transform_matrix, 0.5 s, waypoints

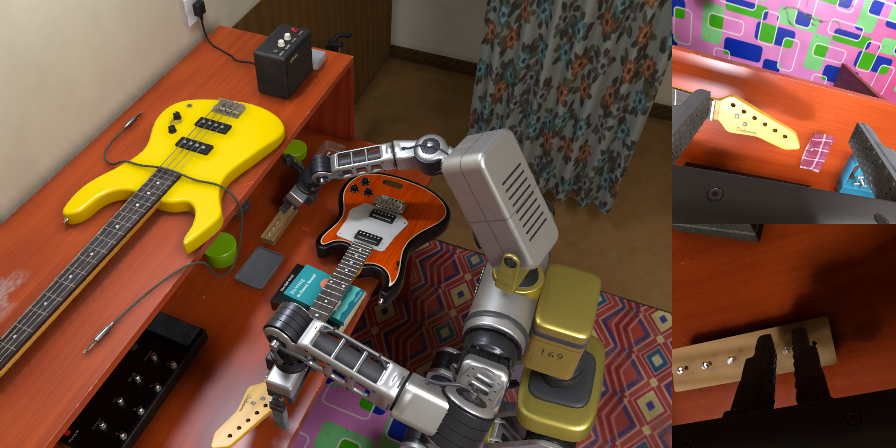R 708 -232 47, 56 4 -83, -3 -100 -6, 14. L 340 416 321, 0 0 -100, 0 100 0, 110. Base. Camera 28 902 1368, 29 -62 -73, -92 -39 -3
right matrix: 0.829 -0.025 0.558 0.708 -0.055 -0.998 0.037 -0.232 0.556 -0.062 -0.829 0.047; gripper: 0.014
left matrix: -1.000 0.000 0.000 0.340 0.000 1.000 0.000 0.416 0.000 0.000 -1.000 0.321; gripper: 0.110
base: 0.000 0.000 0.000

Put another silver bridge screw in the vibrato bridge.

right matrix: 0.829 -0.026 0.558 0.709 -0.055 -0.998 0.036 -0.232 0.556 -0.061 -0.829 0.040
